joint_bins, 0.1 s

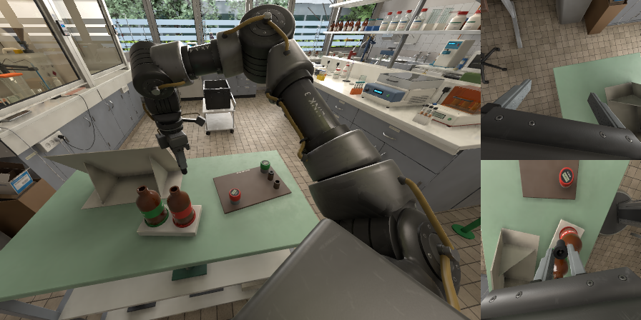R joints 125 16 -118 90 -73 33 -106, 558 -166 279, 0 0 -100, -100 6 0, 26. L joints 131 29 -137 68 -72 20 -20, 668 444 349, 31 23 -92, 60 -80 0, 110. Torso joints 708. Head -39 38. Camera 117 -55 616, 60 -50 -62, -64 -77 0

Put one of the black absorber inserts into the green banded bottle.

130 114 122 115 133 137 129 31 128 128 128 128 128 128 128 255 128 128 128
